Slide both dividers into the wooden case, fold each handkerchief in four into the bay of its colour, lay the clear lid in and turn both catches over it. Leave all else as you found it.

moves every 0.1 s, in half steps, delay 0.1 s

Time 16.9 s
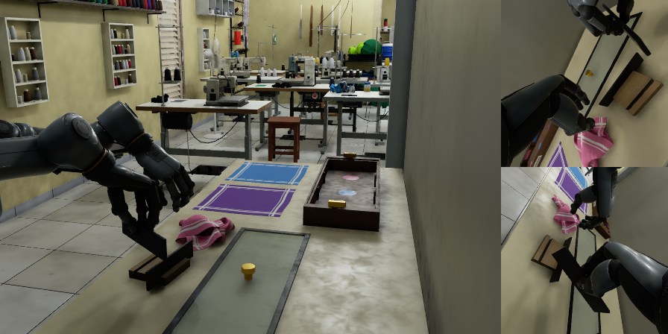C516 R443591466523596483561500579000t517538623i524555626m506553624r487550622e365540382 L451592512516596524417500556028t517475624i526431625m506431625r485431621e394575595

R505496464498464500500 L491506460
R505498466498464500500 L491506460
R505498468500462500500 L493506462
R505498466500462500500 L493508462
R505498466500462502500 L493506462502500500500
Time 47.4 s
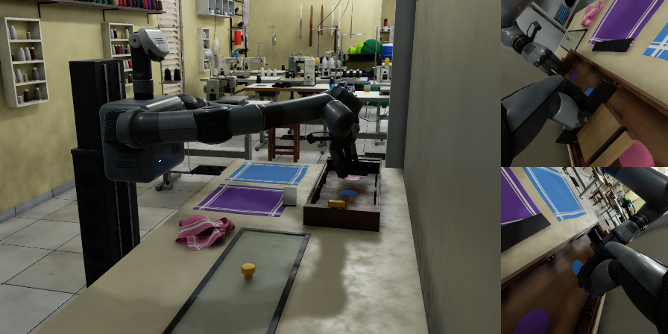C516 R571604600525597498509499600000t516540622i524552625m506550624r487552621e475555554 L586605647522597486542503591003t517461623i525437625m506445624r487446621e509575706

R503508497 L506504500
R500508500 L504506501
R501508504 L501508498
R503508503 L501510496
R503508503t501504500i500497499 L501510496
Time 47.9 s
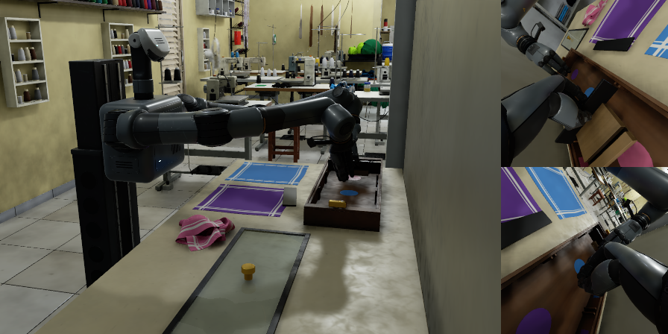C516 R571606600525597499509499600000t516540622i524552625m506550624r487552621e475557554 L586606647522597486542503591003t517461623i525437625m506446624r487446621e509576705

R502508501 L503508497
R503508497 L506508500
R504506493t501503499 L507508504
R503506495499500498500 L505510503502500499500
R502506499i500498500 L502510499501500498500
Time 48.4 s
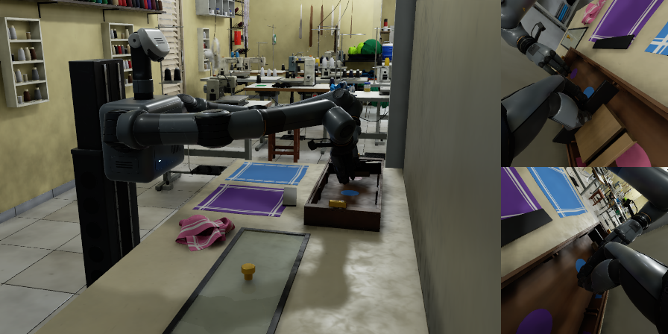C516 R572608600526597499509499600000t516541623i524552625m506550624r487552621e476558554 L587608647522597487542503591003t517461623i525437625m506446624r487447620e509576704

R501506502499500498500 L501510498499500498500
R501506504499500496500 L499508496t505470486i499515494m500513493
R499506504499500496500t500503499i500497499 L497508497499500498500
R497508503499500496500e496494493 L496508499499500498500e494500514
R496508499499500496500 L497508503499500498500
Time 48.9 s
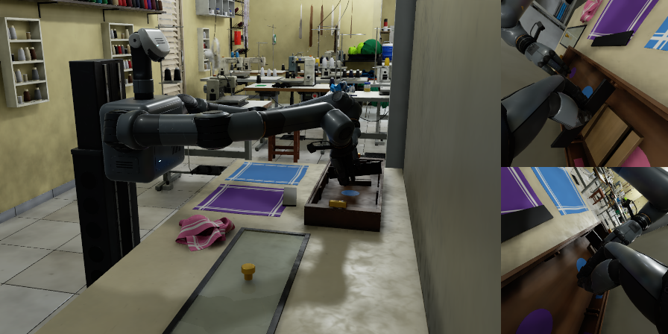C516 R572610600528596498509499600000t516541623i524551625m506550624r487552621e475558552 L587610647525596486542502591000t517460623i525442623m506446624r487449619e508577707

R495506497499500496500i500498499 L497508503499500498500
R498510499 L497512503499500498500
R500510500 L497516503
R501498502 L500500500
L501498502
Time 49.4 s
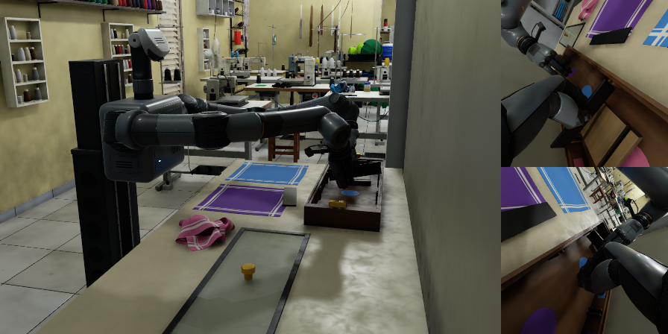C516 R571612600530595497509500600000t516541623i524552625m506550624r487552621e474558551 L586610647527595486542502591000t517460623i525442623m506446623r487449619e508578708

L500500500
Lt504470485i499516493
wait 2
L501498502
Ri500497499 L501494502
L502492501
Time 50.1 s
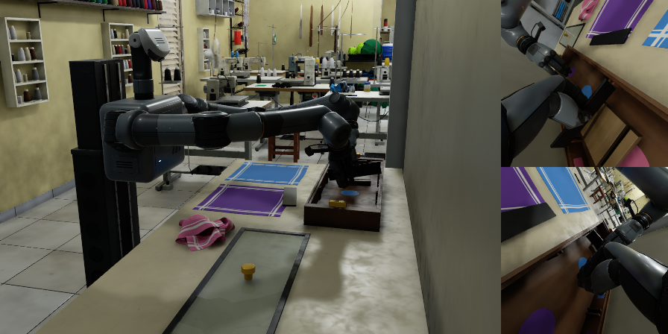C516 R571611600530595497509500600000t516541623i524552625m506550624r487552621e474558551 L587610647527595486542502591000t517460623i525442623m506446623r487449619e508578708

L506494500
hold
Ri500498499 L503500495
L503504495
L501506498t503470484m500512494
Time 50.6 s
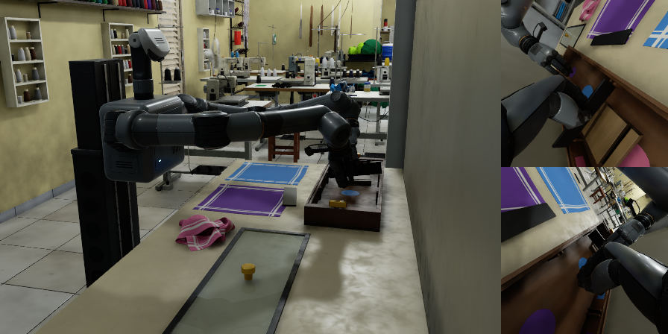C516 R571611600530595497509500600000t516541623i524552625m506550624r487552621e474558551 L587609647526595486542502591000t518460623i525442623m506446624r487449619e508577707

L501508502
L499510502
L496510501
Rt501503499i500497499 L496512501
L496516501
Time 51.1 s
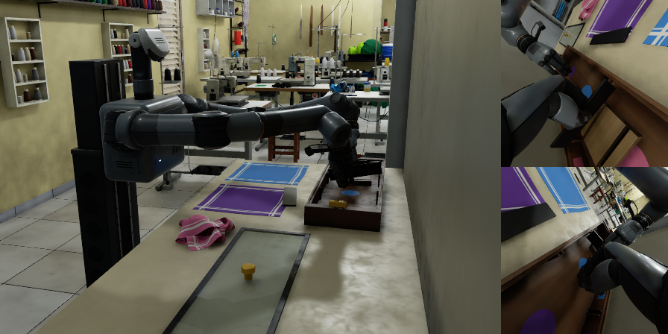C516 R571611600530595497509500600000t516541623i524552625m506550624r487552621e474558551 L587610647527595485542502591000t517460623i525442623m506446624r487449619e508578708

L500500500500500500500
L500500500501500502500
Ri500498499
hold
hold
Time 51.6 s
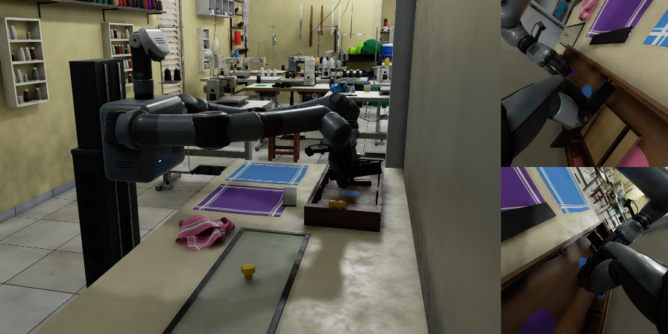C516 R571611600530595498509500600000t516541623i524552625m506550624r487552621e474558551 L587610647527595485541502591000t517460623i525442623m506446624r487449619e508578708

hold
R500484500t500502499 L498488501501500502500
R500470500t500500499i500501500m500502500r500502501 L498478501
R500462500t500493500i501507500m500509500r499508501 L500470500
R498464499t501489501i501513501m500510500r499511500 L500470500
R489464493t501489501i501511500m500512500r499511500 L500470500t503472487i499514494m500511495
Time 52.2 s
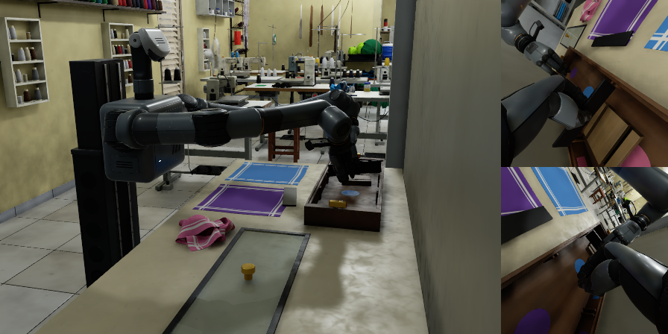C516 R571605600530595498509500600001t516538623i524556624m506555624r487557621e474555551 L587606647526595486542502591000t517460623i525442623m506446624r487449620e508576708

R481464487 L500472500t501479491i499510496m500509496r500501500
R468462476t500497500e474472462 L499466498
R457462467i500501500 L499464496
R451468460501506502500t500493500i501507500m500507500r499506500 L497470489r500502499
R448476457502514506500t500488500i501512500m500512500r499510500 L493478475
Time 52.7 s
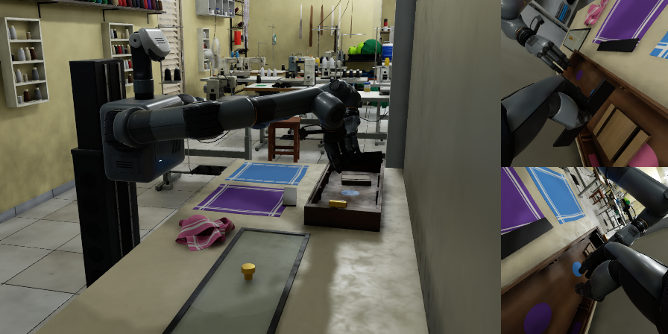C516 R563595594530595497510499599020t517529623i525565625m506565624r486566621e466548539 L587597647526595486541502591000t517461623i525442623m506446624r487448620e509572706

R442488453505524509500t500484500i502516500m500516500r499511500 L485488458
R437498450505530511500t500487500i501512500m500512500r499512500 L480496447500502500500
R435504449505532511500r499509500e428474446 L476498442
R435504449505534511500t500497500 L478500440
R435502449505534511500 L478500440
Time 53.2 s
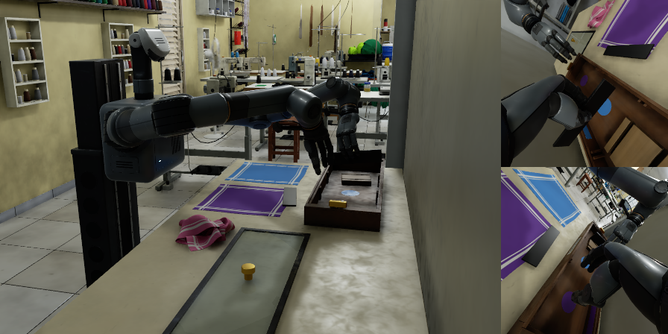C516 R546593581521598495535497594055t517511623i527582625m506583624r484582621e447542524 L582595634526596486542502591000t517461623i525442623m506446624r487449620e510573702

R434504447506534513500 L478500440e506498479
R433504445506534513500 L478498440500502500500
R434502447505534511500 L478498440
R432504447505534511500 L478500440
R435504449506534513500 L478500442
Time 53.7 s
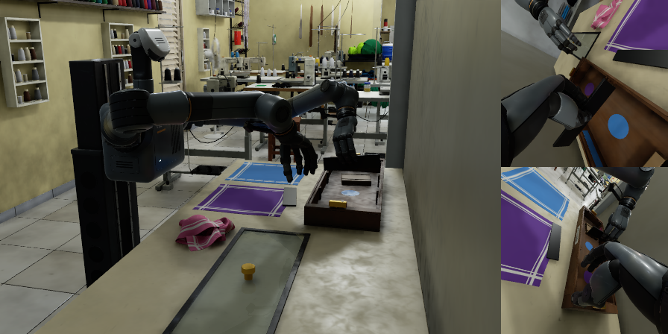C516 R527594567510599496564497577056t517511623i527583625m506583624r484583621e424540515 L576595617525596486543502590000t517461623i525442623m506446624r487449620e511573695

R442502453505530511500 L480498447
R448502457503526510500 L482500453
R462502470502520508500 L488500466500502500500
R478502482502512506500 L492500481t501479491i499509497r500503499
L498500492
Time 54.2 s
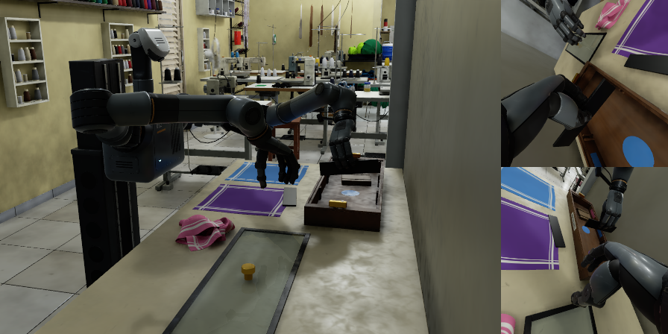C516 R513595556501600500581499559056t517511623i527583625m506583624r484583621e410539514 L572595605525596486544502590000t517461623i525442623m506446624r487449620e512573689

R498500499
hold
hold
hold
hold
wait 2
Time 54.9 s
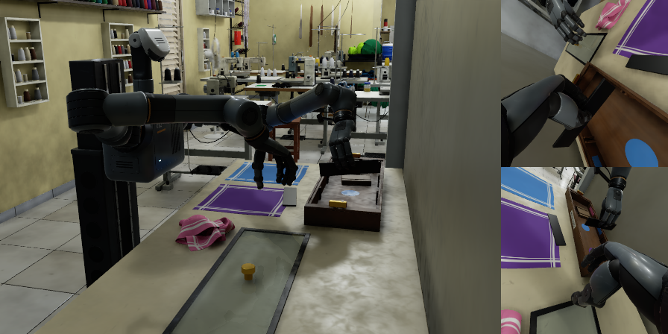C516 R512595555500600500581500558056t517511623i527583625m506583624r484583621e409539514 L572595604525596485544502590000t517461623i525442624m506446624r487449620e512574689

hold
L500504500502504508500
L500508500505506515500
L501512496505506517500
L503516495505508517500
L505524496505506511500
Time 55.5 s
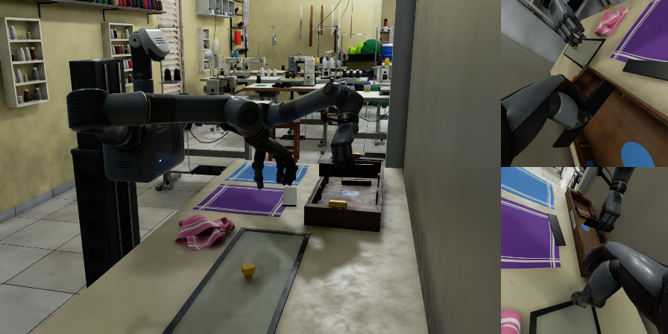C516 R512595555500600500581500558056t517511623i527583625m506583624r484583621e409539514 L572598604512599488548505587000t517461623i525442624m506446624r487449620e512570680

L508526498
L506516498501500502500
L502506501
hold
hold
hold
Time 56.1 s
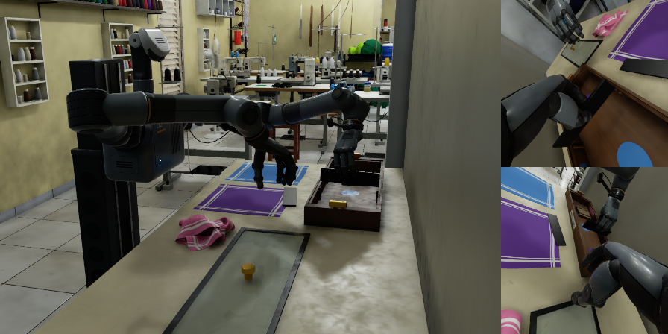C516 R512595555500600500581500558056t517511623i527583625m506583624r484583621e409539514 L573602603510599489549505587000t517461623i525442624m506446624r487449620e512570677

L499504498500502500500
L497508497
L496508495
L499508498
L501506502
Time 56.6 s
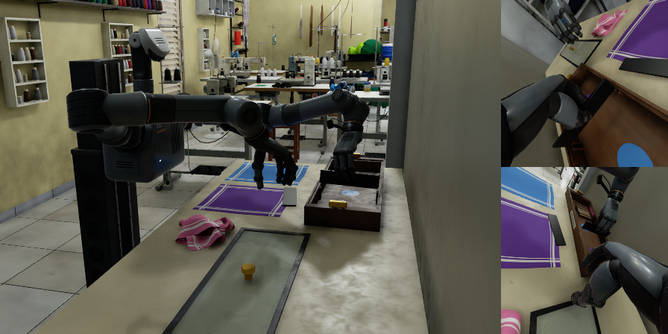C516 R512595555500600500581500558056t517511623i527583625m506583624r484583621e409539514 L572604603509599489550505587000t517461623i525442624m506446624r487449620e511570676

L501506504
L501506504
L502506501
L503504497m500508496
L502504493
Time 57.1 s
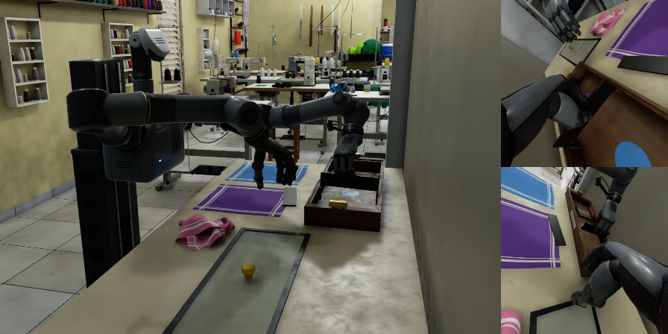C516 R512595555500600500581500558056t517511623i527583625m506583624r484583621e409539514 L573606603509599489550505587000t517461623i525442624m506446624r487449620e511571676

L501506496
L502506499499500498500t501476489i499511495m500509496r500503498
L503508503499500496500t502472487i499513494m500510495
L504508505t503469485i499515494m500511495r500504498
L502508506499500496500
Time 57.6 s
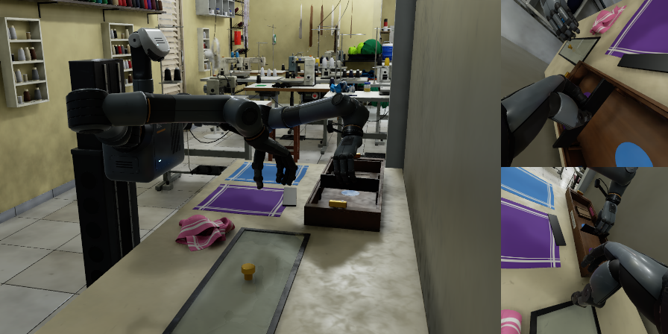C516 R512595555500600500581500558056t517511623i527583625m506583624r484583621e409539514 L573607603511599488550505587000t517460623i525442623m506446624r487449620e511572677

L499508502
L498510501499500496500
L496510499499500496500t502472486i499514494
L496510499t501479491i499510496m500509496r500503499
L498510501t501480491m500508496
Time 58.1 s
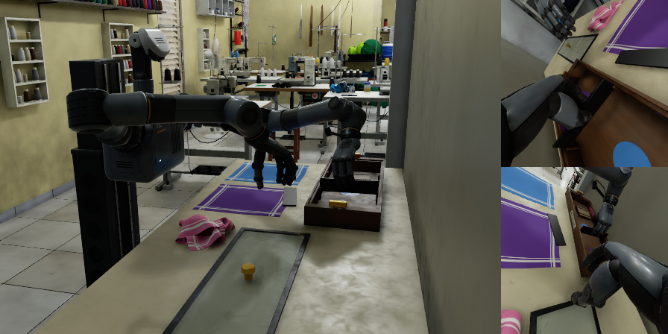C516 R512595555500600500581500558056t517511623i527583625m506583624r484583621e409539514 L572610603514598487550504587000t517460623i525442624m506446624r487449620e511575680

L500510500
L500510500i500509497
L500510500
L500510500e501496504
L500512500e501500502
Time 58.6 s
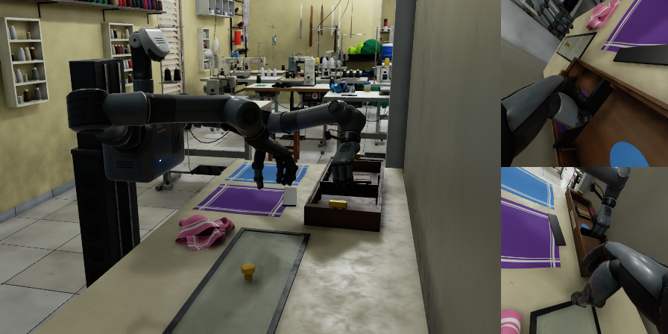C516 R512595555500600500581500558056t517511623i527583625m506583624r484583621e409539514 L572613603514598488550504587001t517461623i525442624m506446624r487449620e511576680

L500510500e499504502
L498510501
L501510502
L500510500
L500510500
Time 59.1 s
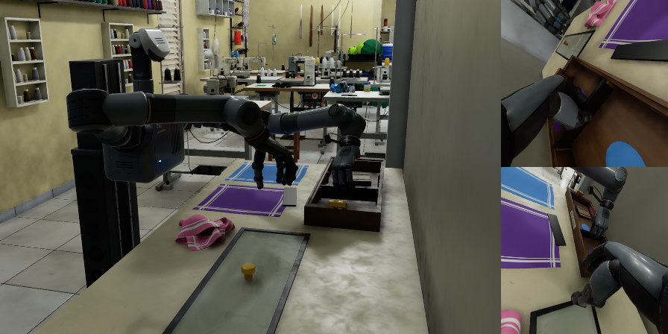C516 R512595555500600500581500558056t517511623i527583625m506583624r484583621e409539514 L572616603514598487550504586001t517461623i525442624m506446624r487449620e511577680

L500510500
L500510500
L500508500t501477490i499510496
Lt502474488i499512495m500509495r500503498
L502500499t503469485i499515494m500511495r500504498
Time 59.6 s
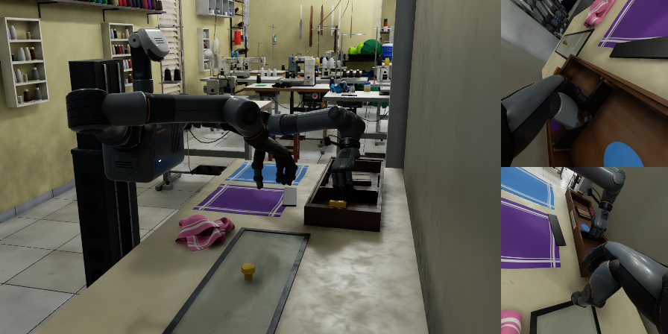C516 R512595555500600500581500558056t517511623i527583625m506583624r484583621e409539514 L572617603514598487550504586000t517461623i525442623m506446624r487450620e511578680

L500500500
Lr500504498
hold
hold
hold
L500502500t502473487i499513495m500509495
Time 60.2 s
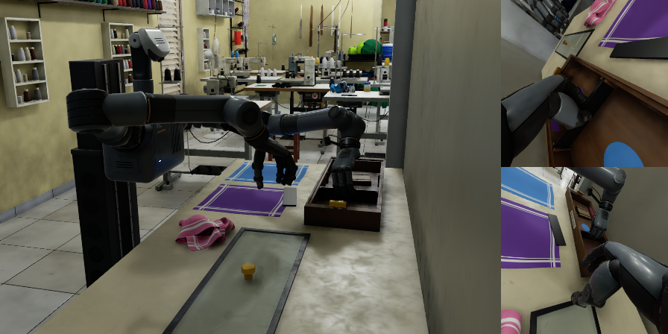C516 R512595555500600500581500558056t517511623i527583625m506583624r484583621e409539514 L572617603514598487550504586000t517460623i525442624m506446624r487449620e511578680

Lt501488496i500505498m500504498r500502499
Lt500501500i500499500m500499500r500499500
Lt500501500i500499500m500499500
Lt500501500i500498500m500498500r500498500
Lt500501500i500498500m500498500r500497500
Lt500504500i500496500m500495500r500495500
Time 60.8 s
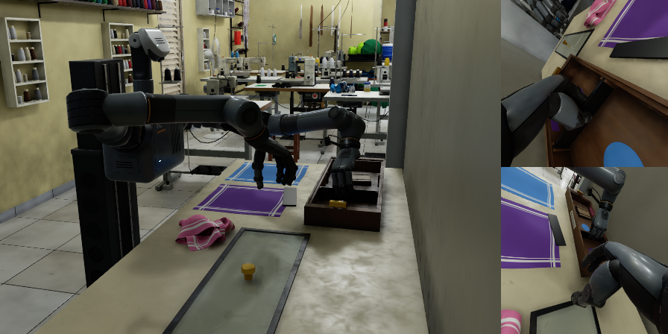C516 R512595555500600500581500558056t517511623i527583625m506583624r484583621e409539514 L572617603514598488550504587005t517463623i525439624m506443624r487447620e511578680

Lt500511500i501491501m500490500r499491500
Lt500509500m500492500r499490501
Li500496500r499491501
Li500501500
Li500503500
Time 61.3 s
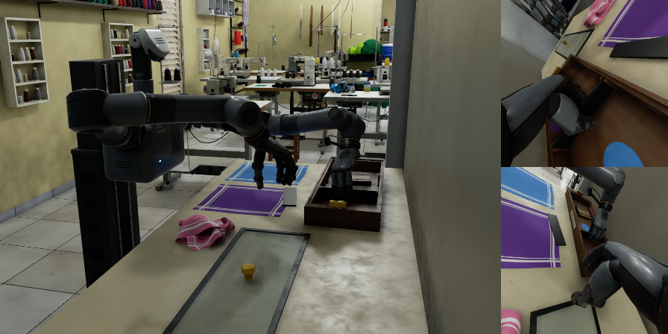C516 R512595555500600500581500558056t517511623i527583625m506583624r484583621e409539514 L572617603514598487550504587023t517473623i525432624m506434624r486434621e511578680

L500498500
L500474500
L501446502t500502500i500498500m500497500r500497500
L506436519499498498500t500508500i501493500m500492500r499492500
L515444542499494498500t500513500i501487500m500487500r499488500
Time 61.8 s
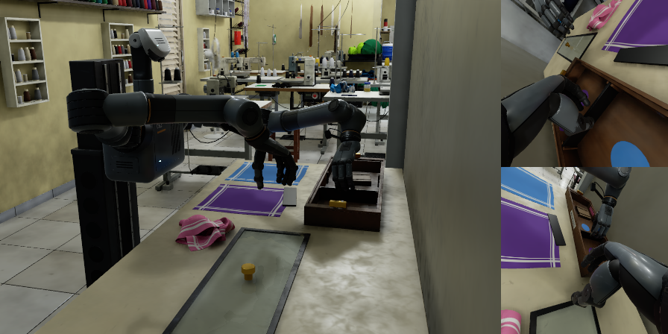C516 R512595555500600500581500558056t517511623i527583625m506583624r484583621e409539514 L573608604515598487549504587028t517475623i526431624m506431624r485431621e511574681

L527462569500488500500t500516500i502484500m500484500r499487500
L535486590502484499500t500517500i502483500m500483500r499485500
L541498601501482498500t500518500i502483500m500482500r498483500
L538498599501482498500t500518500i502483500m500482500r499484500e494498562
L538496599501480498500t500517498i501485499m500483500r498482500
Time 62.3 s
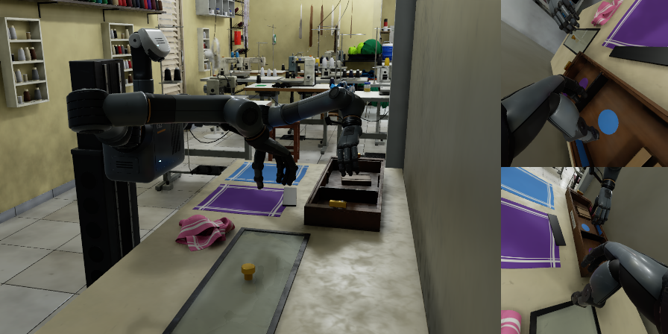C516 R512595555500600500581500558056t517511623i527583625m506583624r484583621e409539514 L582603628518598491536502593081t517502624i528404625m506404625r483406621e511574696

L538498599501482498500
L536500594501484498500i500495499
L534502586501484498500r500497500
L526512565502488499500
L518526545502492499500
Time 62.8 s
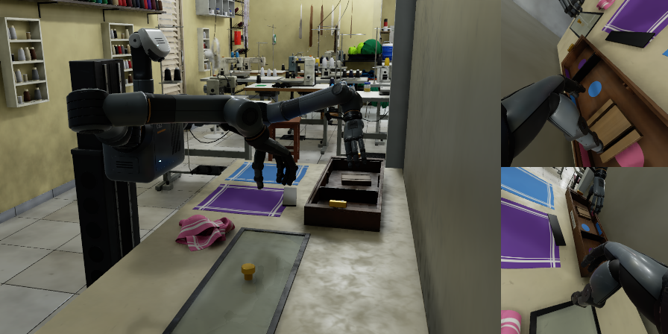C516 R512595555500600500581500558056t517511623i527583625m506583624r484583621e409539514 L591603652521598494522501598096t517512622i529394624m506393625r482393621e509573706

L509536524
L502542508500498500500
L500532500
hold
hold
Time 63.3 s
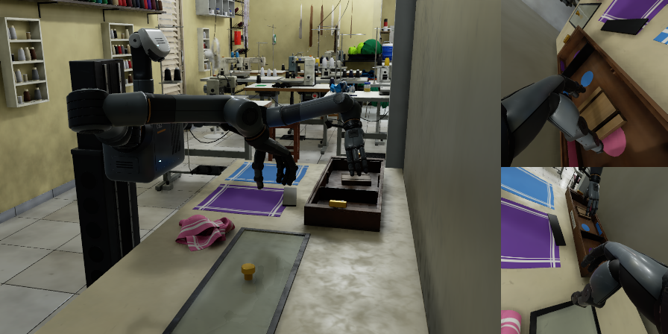C516 R512595555500600500581500558056t517511623i527583625m506583624r484583621e409539514 L593611655521598495520501598096t517512622i529394624m506393625r482393621e508577707

hold
hold
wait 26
L499516498499500504500
L499528498498500509500
L501530498498500507500
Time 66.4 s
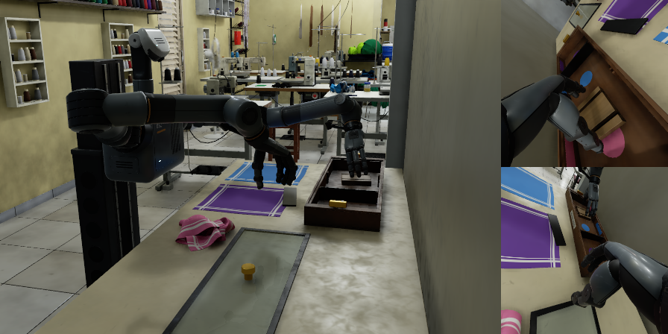C516 R512595555500600500581500558056t517511623i527583625m506583624r484583621e409539514 L592615655517598494520502598096t517512622i529394624m506393625r482393621e509577705

L501524498
L500522500
L498520501
L500514500
L500504500
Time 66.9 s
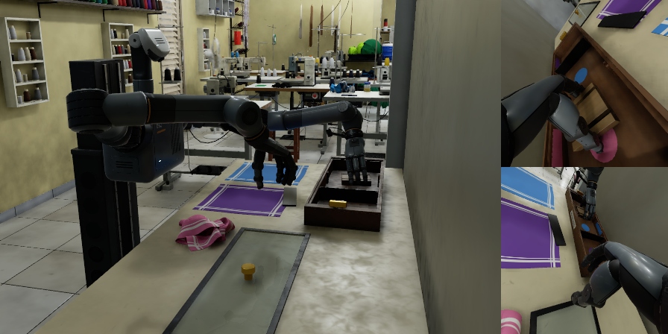C516 R512595555500600500581500558056t517511623i527583625m506583624r484583621e409539514 L593620654517598494520503598096t517512622i529394624m506393625r482393621e509579704

hold
hold
Lt500491502i500503501m500503500r500503500
L500500500t500489502i499508501m500508500r501509500
Lt500494502i500505501m500501500r501506500
Lt501486503i500505502m500500501
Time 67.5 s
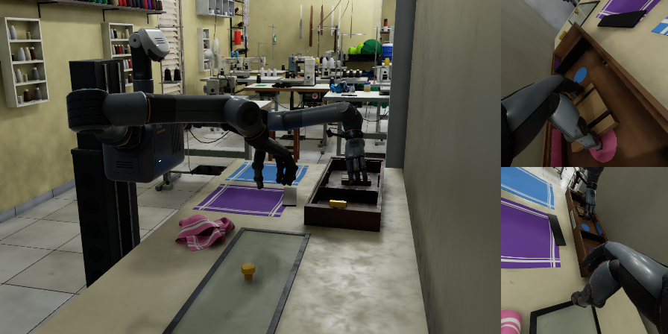C516 R512595555500600500581500558056t517511623i527583625m506583624r484583621e409539514 L593620654517598494520503598096t516511622i529397625m506397625r483400621e509579704

L500502500501500502500t501479504i500507502m500500501
Lt501484503i500503501m500501500
Lt501488502i500506502r500502500
Lt501488502i500508502r500503501
Lt501487502i499509503m500501500r500504501
L500502500t501485502
hold
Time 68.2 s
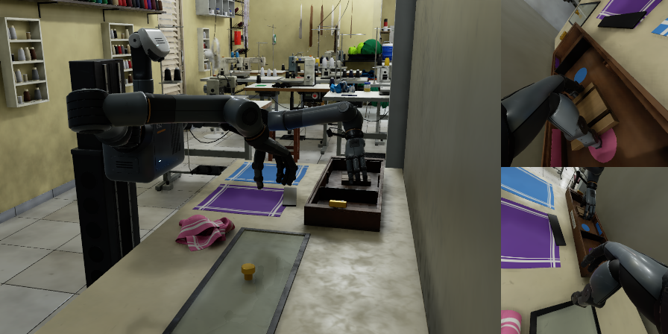C516 R512595555500600500581500558056t517511623i527583625m506583624r484583621e409539514 L593620655516598494520503598093t516506623i529395624m506397625r482398621e509579704

Lt501483503i499510503m500502501
hold
Lt501481502i499512503m500503500
Lt501479503m500503500
L500500500
L498484501t502478502i499513503m500503500r500504501e502490506
L498468499t502476502i499513503e502482508
L496456499t502476502i499514503m500505500r500504501
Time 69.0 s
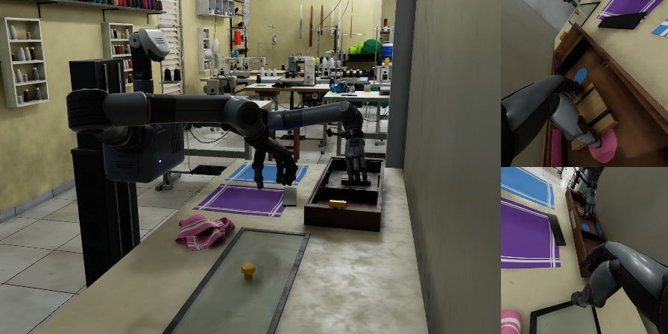C516 R512595555500600500581500558056t517511623i527583625m506583624r484583621e409539514 L592618654516599494520503598092t516505624i529396624m506397625r483399622e509577705

L492452500t501476502i499516504m500506501
L488446502
L484440503t502474502i499518504m500507501
L483444505
L484456503t501480499m500505500
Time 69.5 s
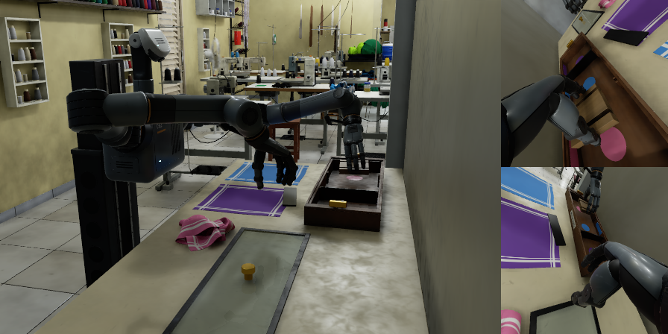C516 R512595555500600500581500558056t517511623i527583625m506583624r484583621e409539514 L589602655517598494520503598059t518483626i527411628m506403626r483402622e508573709

L492476502t499508498i500499498m500513499r501513499
L498492501t499518498i500498497m500506499r501507499
L500500500t499523499i501492497m500498499r500499499
hold
hold
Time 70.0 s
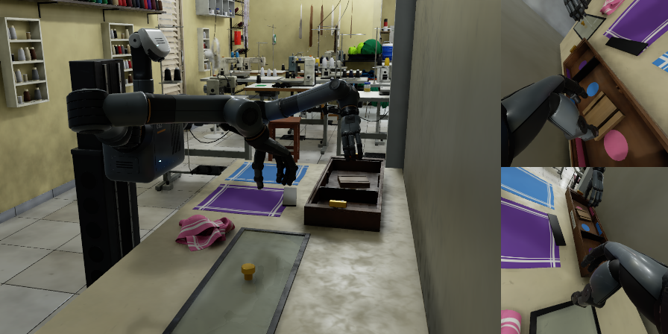C516 R512595555500600500581500558056t517511623i527583625m506583624r484583621e409539514 L588599655516598494520503598073t517497624i528408625m506408625r483407622e508572710

hold
L500498500
hold
L499498502
hold
hold
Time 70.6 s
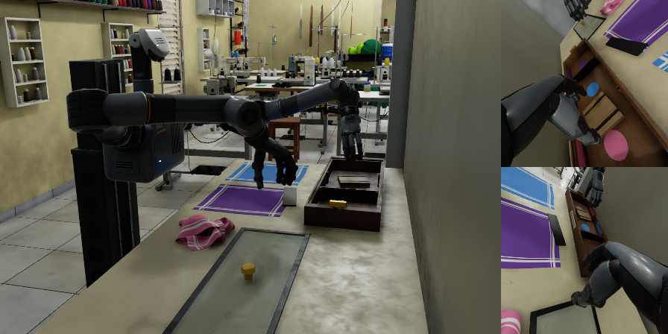C516 R512595555500600500581500558056t517511623i527583625m506583624r484583621e409539514 L588599656516598494520503598080t516502624i528405624m506405625r483405621e508572710

L501502498500498500500t500501500i500499500m500499500r500499500
L503518489501494504500t500507499i501493500m500493500r499493500
L504534478503492510500t501511498i501490499m500488500r499489500
L507542473505490511500r499490500
L507542473505490509500i500496499
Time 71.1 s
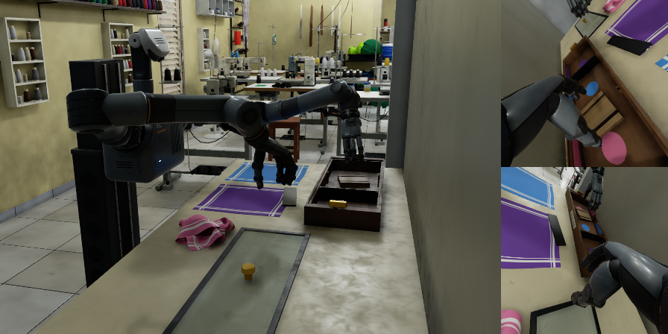C516 R512595555500600500581500558056t517511623i527583625m506583624r484583621e409539514 L588605652511599497514502599096t517512622i529396624m506395625r482395622e509574706

L504540480504492507500
L501534489
L501534496501498502500
L499534498
L500528500
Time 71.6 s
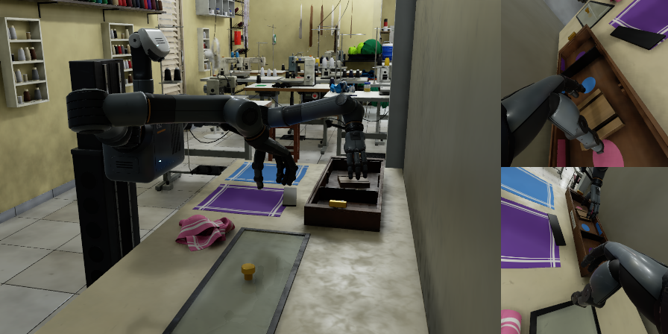C516 R512595555500600500581500558056t517511623i527583625m506583624r484583621e409539514 L589614649506600499510500600096t517513622i529394623m506393625r482393621e510577702

L500524500
L500522500
L500520500
L500512500
hold
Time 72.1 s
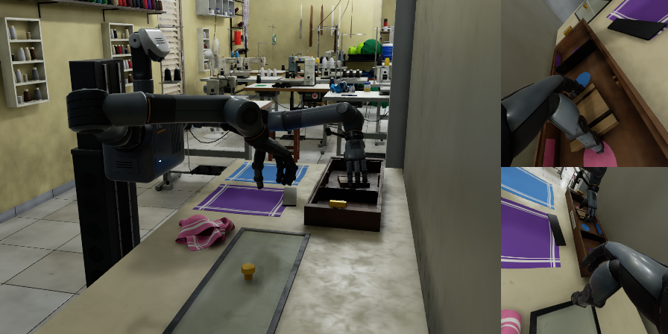C516 R512595555500600500581500558056t517511623i527583625m506583624r484583621e409539514 L589621649507600499510500600096t517513622i529394623m506393625r482393621e509579702

hold
Lt500498501i499507502m500503500r500503500
Lt500492502i499510502m500508500r501509500
Lt500489502i499507501m500512500r501511499
Lt500495502i500502501m500499501r500505499
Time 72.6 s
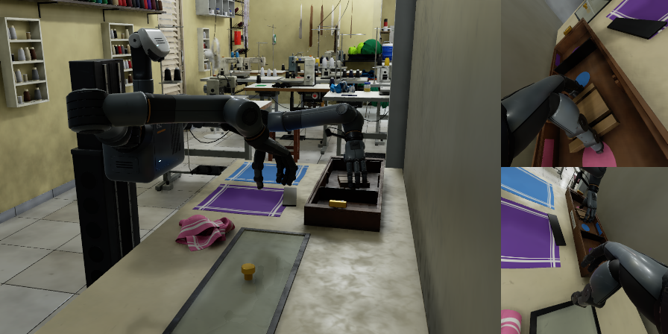C516 R512595555500600500581500558056t517511623i527583625m506583624r484583621e409539514 L589620649507600499510500600096t517512621i529399624m506400624r483400621e509579702

Lt500492503i500503501m500495500r500501500
Li500505501r500502501
Lm500498500
Li500504501m500501500r500502500
hold
Lt501491502i500505501
Lt501488503i499509502m500504501r500503501
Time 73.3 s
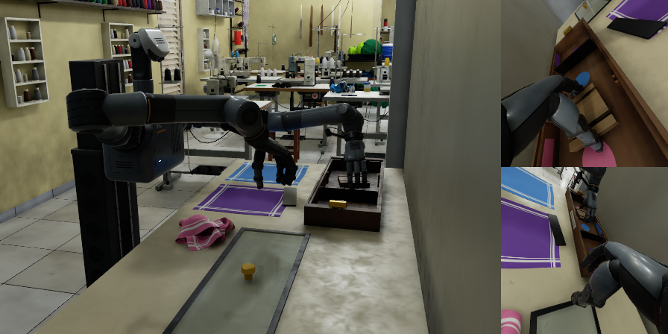C516 R512595555500600500581500558056t517511623i527583625m506583624r484583621e409539514 L589621649507600499510501600096t517510623i529399624m506396624r483400620e509579702

hold
Lt500486503i499511501m500506500
L500500500
L501488502
L499472502
L498460501
L496454501
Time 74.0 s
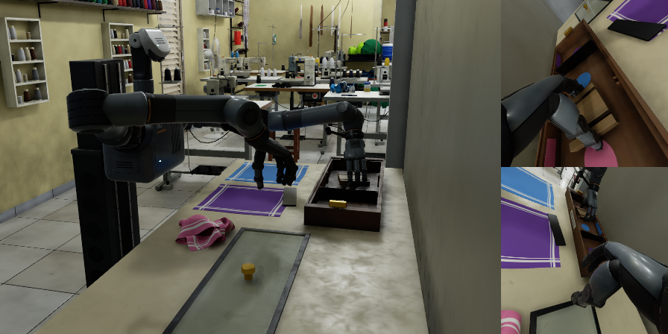C516 R512595555500600500581500558056t517511623i527583625m506583624r484583621e409539514 L589617649507600499510500600093t517509623i528400624m506399624r483400621e509578703

L494446500500498500500
L491444497500496500500e497480518
L486460489500488500500e495490525
L483478484500480500500e489502533
L480492477498472501500
